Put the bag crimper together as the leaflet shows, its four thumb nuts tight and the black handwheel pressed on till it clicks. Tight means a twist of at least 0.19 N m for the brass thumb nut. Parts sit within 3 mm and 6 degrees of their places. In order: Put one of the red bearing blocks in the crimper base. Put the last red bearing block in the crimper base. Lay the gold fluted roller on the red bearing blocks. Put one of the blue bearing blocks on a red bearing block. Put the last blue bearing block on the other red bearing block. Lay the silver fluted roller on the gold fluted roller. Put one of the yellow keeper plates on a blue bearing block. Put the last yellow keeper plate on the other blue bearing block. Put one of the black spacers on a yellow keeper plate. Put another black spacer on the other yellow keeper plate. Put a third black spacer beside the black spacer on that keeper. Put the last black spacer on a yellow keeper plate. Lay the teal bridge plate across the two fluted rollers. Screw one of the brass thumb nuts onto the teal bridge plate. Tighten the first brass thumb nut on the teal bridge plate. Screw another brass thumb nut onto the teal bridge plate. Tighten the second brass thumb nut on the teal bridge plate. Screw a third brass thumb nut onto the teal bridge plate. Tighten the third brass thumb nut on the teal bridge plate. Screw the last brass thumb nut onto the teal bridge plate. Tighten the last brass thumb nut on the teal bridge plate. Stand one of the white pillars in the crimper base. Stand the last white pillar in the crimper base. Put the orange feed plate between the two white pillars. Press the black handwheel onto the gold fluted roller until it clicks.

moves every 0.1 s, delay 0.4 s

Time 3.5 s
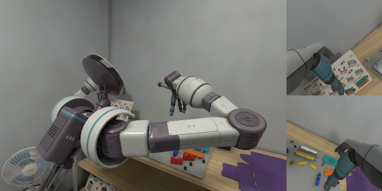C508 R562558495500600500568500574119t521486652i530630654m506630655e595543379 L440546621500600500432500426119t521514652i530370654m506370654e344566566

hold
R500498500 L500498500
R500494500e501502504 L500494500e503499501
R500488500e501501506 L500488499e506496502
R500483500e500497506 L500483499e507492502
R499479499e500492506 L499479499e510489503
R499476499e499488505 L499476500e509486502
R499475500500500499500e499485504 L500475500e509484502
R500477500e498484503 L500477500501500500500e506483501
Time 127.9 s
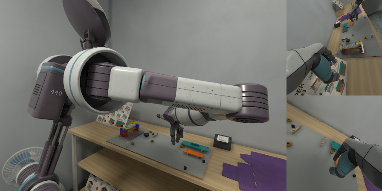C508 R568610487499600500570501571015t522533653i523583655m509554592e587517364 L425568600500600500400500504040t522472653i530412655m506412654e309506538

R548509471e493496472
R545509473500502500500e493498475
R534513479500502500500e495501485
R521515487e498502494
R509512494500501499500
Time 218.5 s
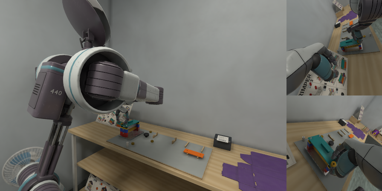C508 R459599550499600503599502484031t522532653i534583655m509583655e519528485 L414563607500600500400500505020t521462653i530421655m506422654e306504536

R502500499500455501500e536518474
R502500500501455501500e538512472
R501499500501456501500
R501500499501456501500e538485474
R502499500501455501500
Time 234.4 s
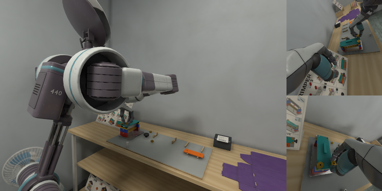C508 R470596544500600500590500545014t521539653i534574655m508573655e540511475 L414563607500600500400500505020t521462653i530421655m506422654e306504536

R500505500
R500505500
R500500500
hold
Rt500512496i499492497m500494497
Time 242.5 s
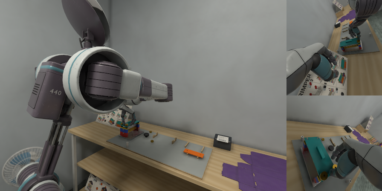C508 R475599548500600500600500505038t521525654i534583655m509583654e535525476 L414564607500600500400500505020t521462653i530421655m506422654e306504536

R495500480t492503499e504477501
R488500485t492498500e497486504
R482500492t495496500e492505505
R480501499t497494501e490521505
R483501508t499494501e488526505
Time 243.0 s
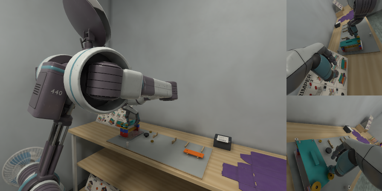C508 R481599542500600501600500505023t524539652i534583655m509583654e541517474 L415564607500600500400500505020t521462653i530421655m506422654e307504536

R489500515t501495501e487518506
R495500512t502496501
Rt504499500
R500501501
Rt502502500
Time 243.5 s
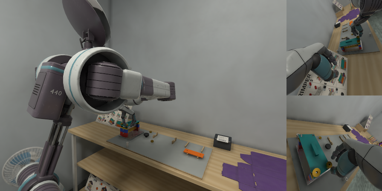C508 R472599541499600500600500505029t518534653i534583655m509583654e535524476 L414564607500600500400500505020t521462653i530421655m506422654e306504536

hold
R502500500
R503500501t501502500
R505500506t501503499
R507500512
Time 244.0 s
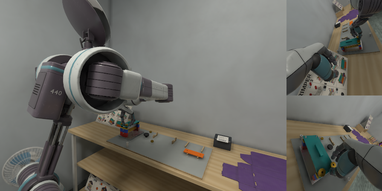C508 R472599544500600501600500505032t521531654i534583655m509583654e534525477 L414563607500600500400500505020t521462653i530421655m506422654e306504536

R512500513500501500500t502506499
R517500509t503508499
R520500501t502510499e512504490
R520500493t499511498e515499489
R514500485e514487492
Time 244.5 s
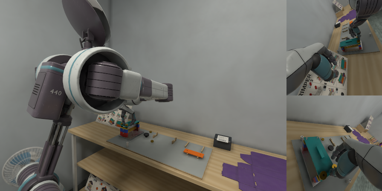C508 R474599547499600500600501505036t521527654i534583655m509583654e534524477 L414563607500600500400500505020t521462653i530421655m506422654e306504536

R505499480t495504499e511477496
R494499481t498497501e503476502
R487500486t499495501
R483500495e492506505
R482500502t500493501e490521504
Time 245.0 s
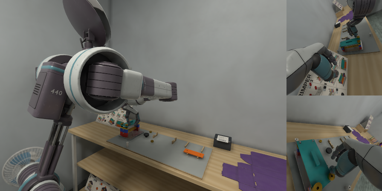C508 R482599543499600501600501504025t522538652i534583655m509583654e541519473 L415563607500600500400500505020t521462653i530421655m506422654e307504536

R485500509t501492501e488526505
R489501514t503492502e488519506
R493501512t506494501
R498500508t506498501
R500501503500500500500t505501500
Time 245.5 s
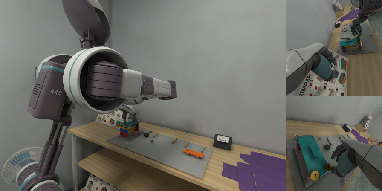C508 R474599540499600501600501505028t517535652i534583655m509583654e537522475 L414563607500600500400500505020t521462653i530421655m506422654e307504536

R501500500t503503500
Rt502504500
Rt501505500
Rt500506499
Rt499506499
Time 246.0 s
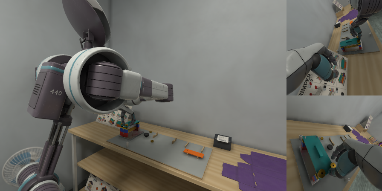C508 R472599544499600500600501505035t524528654i534583655m509583654e535524477 L414564607500600500400500505020t521462653i530421655m506422654e306504536

R501500503t498506499
R504500510t498507499
R509500514
R515500512t500508498e504501496
R520500505t501509498e510507491
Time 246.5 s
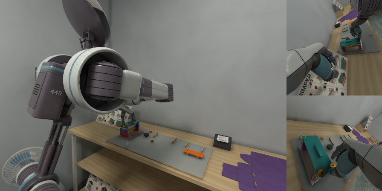C508 R472599544499600500600501505033t523530654i534583655m509583654e535524477 L414564607500600500400500505020t521462653i530421655m506422654e306504536

R521500496t499510498e515501489
R517501487e516488491
R510500481t496504499e513478494
R500499480t498498500e507475499
R490500483t500495501e500481503
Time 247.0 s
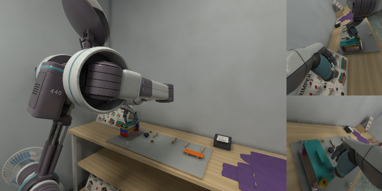C508 R479599548499600500600501504027t525536653i534583655m509583654e537525475 L414564607500600499400500505020t521462653i530421655m506422654e306504536

R484500490t500494501e494497505
R481500497e490515505
R482500504t501496501e488526505
R485501512e486523506
R490500515t502496501e488512507
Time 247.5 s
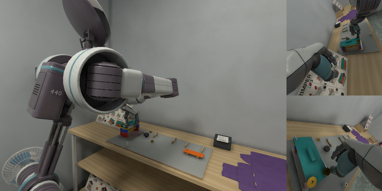C508 R478599539500600501600500505027t521536653i534583655m509583654e540516474 L414563607500600500400500505020t521462653i530421655m506422654e306504536

R496500511t503498501
Rt504500500
hold
hold
R500500499t501502500
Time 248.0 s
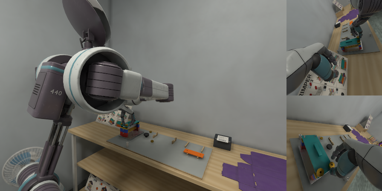C508 R472599543499600500600501505032t521531654i534583655m509583654e535524477 L414564607500600500400500505020t521462653i530421655m506422654e306504536

hold
Rt499503499
R500500499
Rt499503499
Rt499503500
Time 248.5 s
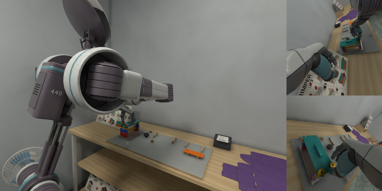C508 R472599543499600500600501505032t523531654i534583655m509583654e535524477 L414563607500600500400500505020t521462653i530421655m506422654e306504536

hold
R500500500t498503500
R496501500
R493501500500498500500t498503499
R494501500500483500500e507512492
R498500499500466500500t500499500e522509481
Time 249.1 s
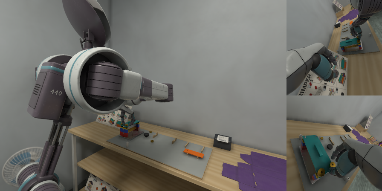C508 R472599543499600500600501505031t523532654i534583655m509583654e535524477 L414563607500600500400500505020t521462653i530421655m506422654e306504536

R502500498500456500500e532499475
R503498499501453500500
R502500498501453501500
R501500499500453501500
R501499500500453501500
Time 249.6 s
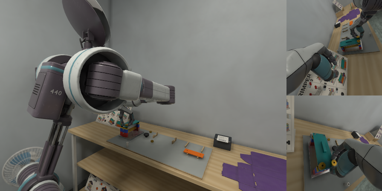C508 R470599543500600499586500551029t521533653i534583655m509583654e541526472 L414563607500600500400500505020t521462653i530421655m506422654e306504536

R501499500501453502500
R502500499502453502500
R502501499503455502500
R502500500503470502500
R501499501502487502500
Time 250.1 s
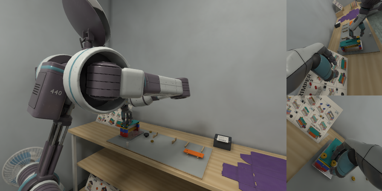C508 R470600543501600499527500596029t521533653i534583655m509583654e557513459 L414564607500600500400500505020t521462653i530421655m506422654e306504536

hold
hold
hold
hold
Rt500503500i500496500m500497500
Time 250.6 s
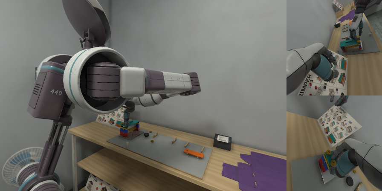C508 R471600543500600503483497598029t521533653i534583655m509583654e564508451 L414564607500600500400500505020t521462653i530421655m506422654e306504536

Rt500505500i500494500m500495500
hold
Rt500505500i500494500m500495500
Rt500504500i500494500m500495500
Rt500499500i500499500m500495500
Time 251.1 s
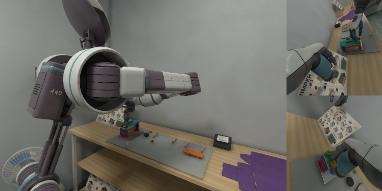C508 R471600543499600503483497599022t521536653i534579655m509580654e564508451 L414563607500600500400500505020t521462653i530421655m506422654e306504536

Rt501504499i499496499m500499499
R500501499499500500500t502516495i498491497m500495497
Rt503527491i497486495m499490495
Ri497486495
R500500500500507500500i497485495m499489496
R500500500500522500500t503524491
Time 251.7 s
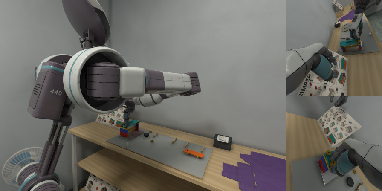C508 R471600543499600502483498599016t522540653i534576655m509576654e564508451 L414564607500600500400500505020t521462653i530421655m506422654e306504536

R500500500500533500500t503525491i498484495m500490496
R500500500500538499500t504526490i497483494m500489495
R500500500500539499500t504527490
R499500500500539499500t505527490
R500499500500538499500
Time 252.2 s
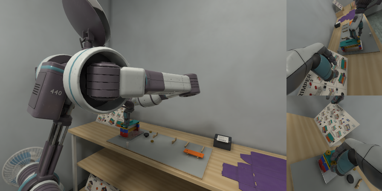C508 R470600543499600502503498600013t520542652i534576655m508574654e562514454 L414563607500600500400500505020t521462653i530421655m506422654e306504536

R500499500500538500500
R500500500499539500500
R500499500499539499500
R500499501499538499500
R500500500499538499500
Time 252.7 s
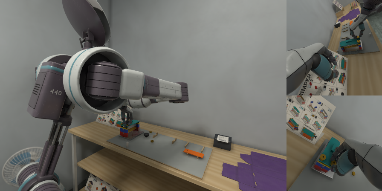C508 R470600543499600503572499570012t520542653i534575655m508573653e549525465 L414564607500600500400500505020t521462653i530421655m506422654e306504536

R500500500500538500500
R500500500500538500500
R500500500499538499500
R500499500499538500500
R500499500499538500500
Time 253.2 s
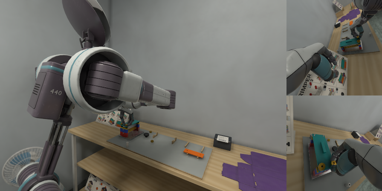C508 R470600543500600502599500514012t520541653i534575655m508573653e534535475 L414564607500600500400500505020t521462653i530421655m506422654e306504536

R500500500500538500500
R500499500500538500500
R500499500500538501500
R500499500500538501500t508528489
R499499500500538501500
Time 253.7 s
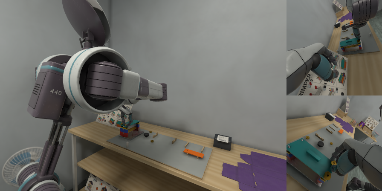C508 R470600544502600503581500441012t519542653i534574655m508574653e524523484 L414564607500600500400500505020t521462653i530421655m506422654e306504536

R499499500500539501500
R499499501500539501500t511528490m500488495
R499499501500539501500
R498499500500534500500t514527490m499486494
R499500499500492500500
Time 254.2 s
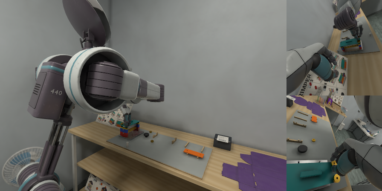C508 R470600544503600501532500405011t516542652i534573655m508575654e522528483 L414564607500600500400500505020t521462653i530421655m506422654e306504536

hold
R498499500
hold
hold
R499500500501502500500
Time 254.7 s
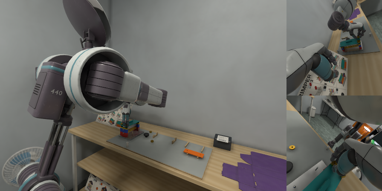C508 R470600544503600500503500400011t517542652i534573654m508575654e523531482 L415563607500600500400500505020t521462653i530421655m506422654e306504536

R499500500500507500500t512528490i496484494
R500500500500513500500
R500500500500516500500
R499500500500515500500t514528489
R498499500500509501500
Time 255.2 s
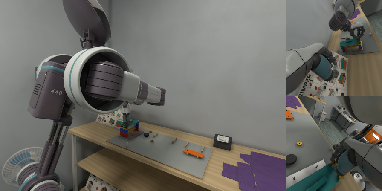C508 R470600544504600500501500400012t518542652i534574655m508575654e524531482 L414563607500600500400500505020t521462653i530421655m506422654e306504536

hold
R498500500501502500500
hold
Rt516528489i497485494m500486494
Lt500501500
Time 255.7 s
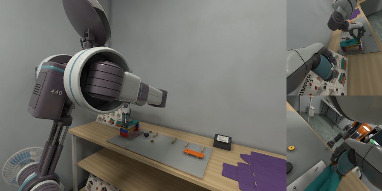C508 R471600544503600499483499401012t517542652i534573654m508576654e525533480 L415564607500600500400500505020t521462653i530421655m506422654e306504536

Lt500507502i500491502m500496501
Lt499523503i501477503m500482503
Lt500539501i503461501m501470503
Rt517528489 Lt500542498i503462498m503456500
Lt501530496m503467498
Lt500516497i501486497m502478497
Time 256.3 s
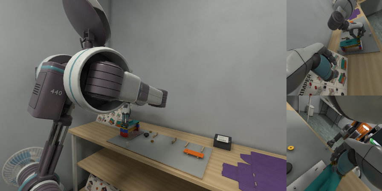C508 R470600544504600499482500402012t517542652i535573654m508576654e526533480 L414564607500600500400500505028t521466654i530416656m506419655e306504536

hold
hold
R500500500500500500500
hold
hold
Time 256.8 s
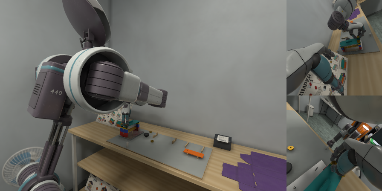C508 R470600544504600499482500402012t521542653i535573655m508575654e526533480 L414564607500600500400500505119t521513652i533373655m509372655e306504536

hold
R500500500500500500500
hold
Ri496483493
hold
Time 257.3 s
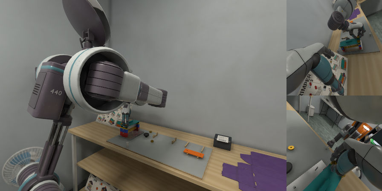C508 R470600544504600499483500401012t521542653i535573655m508575654e525533480 L414564607500600500400500505119t521514652i533372654m509370655e306504536

Rt511525491i496485494m500488495 Lt500495501i500501500m500501499
Rt505512497i498493498m500494498 Lt500491502i500504501m500504500
Rt500499500i500501500m499500500 Lt500489501i500507500m500507500
Rm500501500 Lt500489500i501507499m500510500
Ri500501500 Lt500489500i501506499m500511500
Rt501500500i500501500m500501500 Lt500490500i500506499m500511500
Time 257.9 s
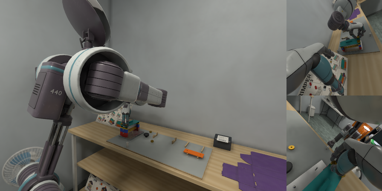C508 R470600544504600499484500401013t521541653i535574655m508576654e525533480 L414563607500600500400500505112t521507653i533378656m509372654e306504536

Rt501499500i500502500m500502500 Lt500489500i500508500m500511500
Rt501495500i500507500m500506500 Lt500489500i500510500m500511500
Rt501492500i500509500m501508500 Lt500489500i500511500m500511500
Rt501494500i498508499m501506500 Lt500490500i500511500m500511500
Rt500497500i498503500m501501500 Lt500491500i500511500m500511500
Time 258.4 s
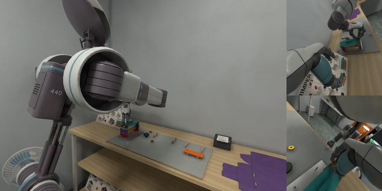C508 R470600544504600499483500401017t521539653i535576655m508578654e525533480 L414564607500600500400500505085t521492653i534387655m509387654e306504536

Ri499500500 Lt500492500i500511500m500511500
Lt500492500i500511500m500511500
Ri500499500 Lt500492500i500511500m500511500
Ri500499500 Lt500497500i500506500m500505500
Lt500497500i500504500m500504500
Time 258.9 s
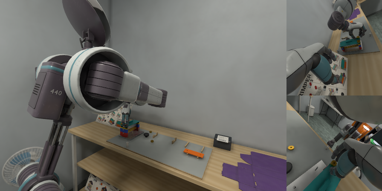C508 R470600544504600499483500401032t521532653i534585655m509584654e525533480 L414564607500600500400500505053t521478653i534404655m509405654e306504536

Lt500501500m500501500
Lt501492499i499505499m500504499
Lt500498500i500501500m500501500
R500500500500501500500 L508503494t500496499i500502499m500502499
R499500500e502494501 L518507487t500501500i500498500m500499500
R499500500500501500500e502493501 L530511478t500501500i500499500
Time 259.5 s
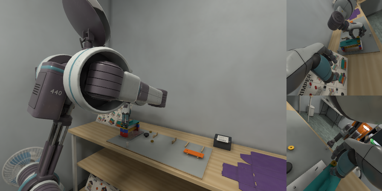C508 R470600544504600499483500401031t521532653i534583655m509584654e525533480 L414564607500600500400500505031t522468653i533417654m509416654e306504536

R500499500500501500500e501495500 L539514472
R504493497500503501500e508491497 L543515469
R511485493500507501500e518487492 L543516469
R523484486500514500500e533491481 L543516468
R534490478501521500500e546487470 L544516468
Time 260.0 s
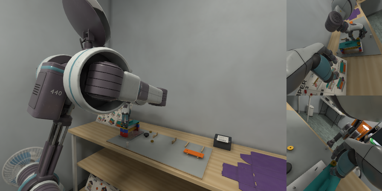C508 R470600544504600499482500402031t521532653i534583655m509584654e526531481 L425568599500600500400500505032t521468653i533416654m509416654e309505539

R541496472501526501500e554488460 L544516467
R543495471500528502500e554492454 L544514468
R542498470500528502500 L543516468
R542498472500527502500 L542517469
R542497472500527501500 L542516469
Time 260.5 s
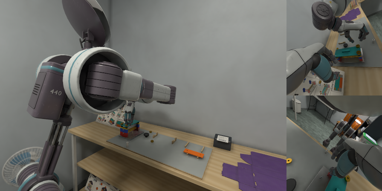C508 R483594536504600500455502411031t521532653i534583655m509584654e544524470 L448576583500600500400500505032t521468653i533416654m509416654e318510546

R541498471500527501500e538507441 L542516468e533512516
R541498471500527501500e534510438 L543515468
R542498471501527501500 L543515468
R542498471501527501500 L543517468
R542497472501527501500 L543516469
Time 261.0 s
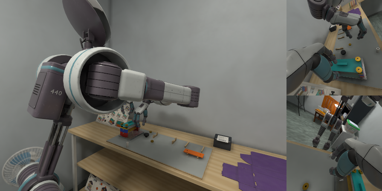C508 R506593520503600499415502447031t521532653i534583655m509584654e568525442 L473585565499600500400499505032t521468653i533416654m509416654e334517555

R541497472500527502500 L543515469e543517511
R541498472500527502500 L542516468e544516510
R541498472501527501500 L542516468e545518507
R541499472501526500500 L542517468e546520505
R535497476501523500500 L543516469e548520502
